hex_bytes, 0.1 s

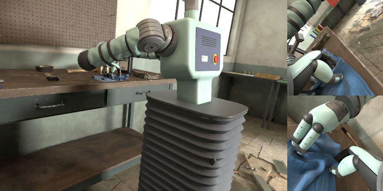R -227 192 1293, -3 100 -3, -76 -5 -65, 1, tips 13 33 103, 18 45 105, 3 47 105. L -163 192 1225, 3 100 4, -64 5 -77, 23, tips 13 -24 104, 18 -60 105, 3 -58 105. Base. Camera 1085, 2 23 97, 100 -9 0

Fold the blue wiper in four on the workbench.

800800800800800800FFF8008008008008008008008008007FF8097E08008008006408038687F27FF7C57FE7FB7C57FD800800800
